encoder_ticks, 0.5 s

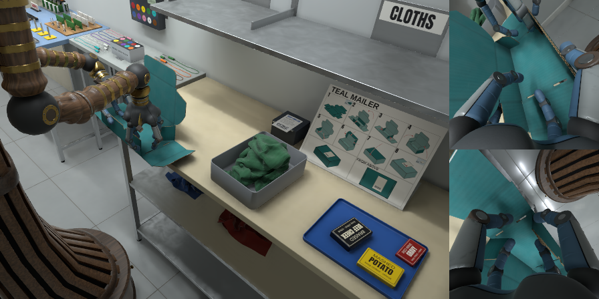R joints -42 -15 21 98 7 -80 -74, 425 -147 912, 4 5 -100, -8 100 5, 74, tips 0 -44 179, 43 -3 181, 1 49 180, -44 0 179. L joints -4 -1 12 67 60 -80 -22, 498 58 923, 8 -85 -52, -100 -9 0, 162, tips 0 103 179, 15 0 179, -1 -78 180, -47 2 178. Torso joints 744. Base. Camera -185 -1101 1733, 59 53 -61, 69 -72 4
1566,1875,2288,3164,2132,1134,1212,74,0,-44,179,43,-3,181,1,49,180,-44,0,179,2006,2040,2182,2811,2734,1137,1796,162,0,103,179,15,0,179,-1,-78,180,-47,2,178,744,0,0,2048

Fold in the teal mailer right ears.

1627,1865,2276,3171,2148,1139,1394,71,0,-44,179,34,-4,181,1,47,179,-44,0,179,2009,2044,2184,2789,2748,1138,1783,162,0,107,179,15,0,178,-1,-74,180,-63,-3,180,743,0,0,2048
